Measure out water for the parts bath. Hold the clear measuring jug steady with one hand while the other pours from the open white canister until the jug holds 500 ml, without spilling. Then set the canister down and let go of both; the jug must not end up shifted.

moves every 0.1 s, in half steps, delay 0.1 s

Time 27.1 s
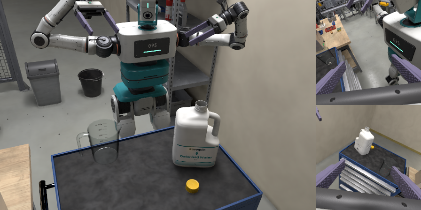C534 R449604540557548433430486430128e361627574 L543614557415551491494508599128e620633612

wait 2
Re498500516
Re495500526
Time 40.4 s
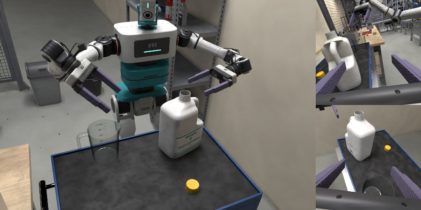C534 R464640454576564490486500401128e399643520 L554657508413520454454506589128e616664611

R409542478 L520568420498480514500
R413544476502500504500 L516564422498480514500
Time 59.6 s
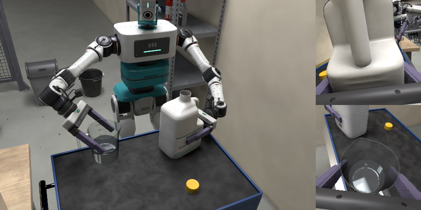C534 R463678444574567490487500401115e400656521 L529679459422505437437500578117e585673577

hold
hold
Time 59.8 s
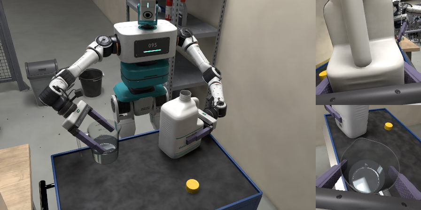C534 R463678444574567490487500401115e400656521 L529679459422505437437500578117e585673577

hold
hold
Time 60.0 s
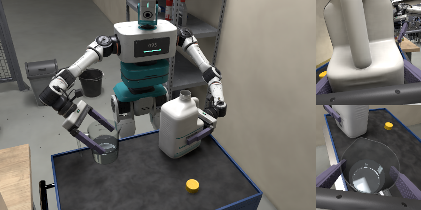C534 R463678444574567491487500401128e400656521 L529678459422504437437500578128e585673577

hold
hold
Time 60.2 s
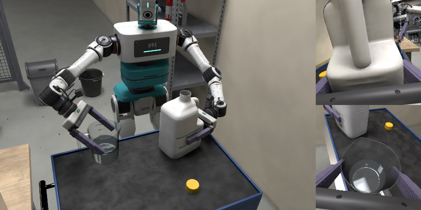C534 R463678444574567490487500401128e400656521 L529679459422505437437500578128e585673577

hold
R498496500 L502502502
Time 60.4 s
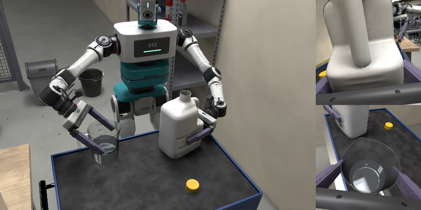C534 R463678444574567490487500401128e400656521 L529679460422505437437500578128e585673577

R490490500 L510506506
R480480502 L522508517
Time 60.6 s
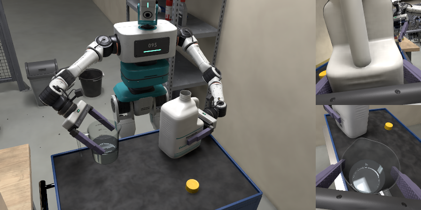C534 R463677444574567490487500401128e400656521 L529679460422505437437500578128e585673577

R464468505 L535504529
R450454507 L549498541
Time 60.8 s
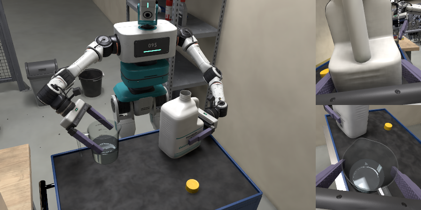C534 R461675444574567490487500401128e400655521 L531680461422505437437500578128e587674579

R438444508 L561494550
R434438510 L567494554
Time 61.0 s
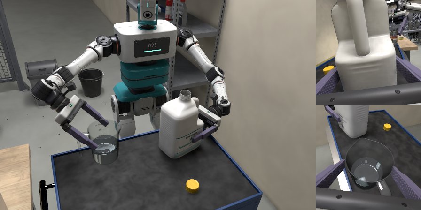C534 R455671445574567490487500401128e398652521 L536680465423505437437500578128e592675583

R434434510 L569490554
R438432508 L565484554
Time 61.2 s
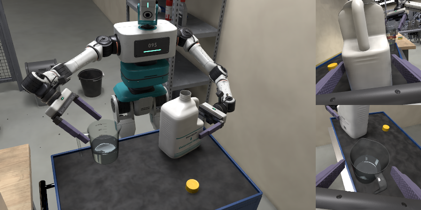C534 R448664446574567490487500401128e396648522 L544679471423505437437500577128e597676589

R446432507 L561476552
R456438505 L553474543
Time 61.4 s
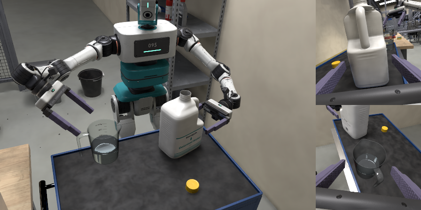C534 R441656447574567490487500401128e396643521 L551678477423505437437500577128e602676595

R470456505 L537480529
R482474504 L522488517
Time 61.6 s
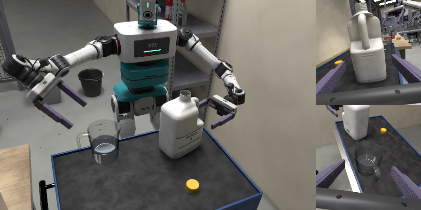C534 R435648448574566490487500401128e398635521 L558674483423505437437500577128e607674601

R490490500 L510494506
hold
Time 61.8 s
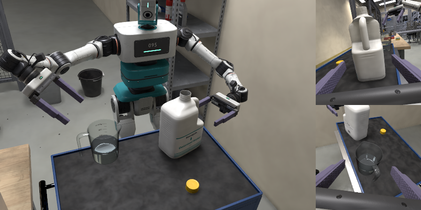C534 R433646448574567490487500401128e398634520 L560674484423505437437500578128e608674602

hold
hold
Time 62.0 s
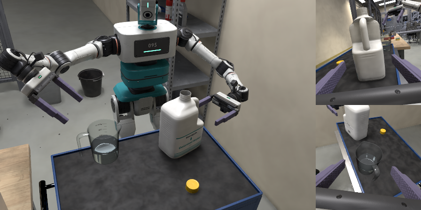C534 R433646448574567490487500401128e398633520 L560673485422505437437500578128e608674602

hold
hold
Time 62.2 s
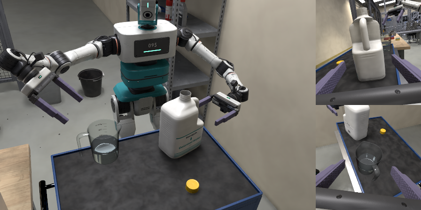C534 R433646448574567490487500401128e398633520 L560673484422505437437500578128e608674602

hold
hold
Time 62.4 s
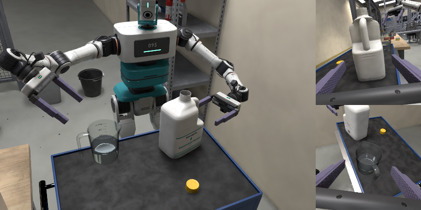C534 R433646448574567490487500401128e398633520 L560673484422505437437500578128e608674602

hold
hold
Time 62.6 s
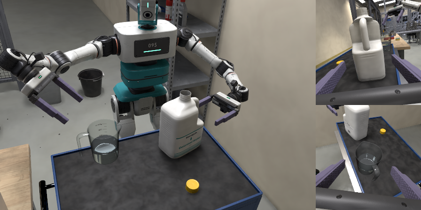C534 R433646448574567490487500401128e398633520 L560673484422505437437500578128e608674602

hold
hold
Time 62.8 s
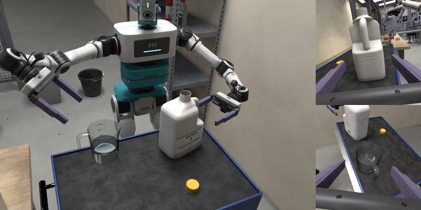C534 R433646448574567490487500401128e398633520 L560673484422505437437500578128e608674602

hold
hold
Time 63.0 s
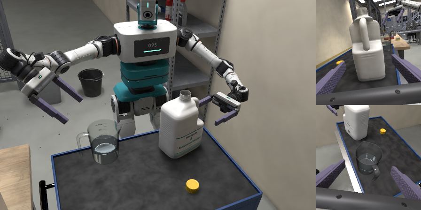C534 R433646448574567490487500401128e398633520 L560673484422505437437500578128e608674602

hold
hold
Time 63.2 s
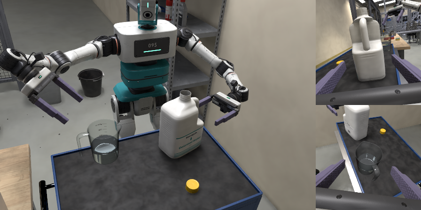C534 R433646448574567490487500401128e398633520 L560673484422505437437500578128e608674602

done
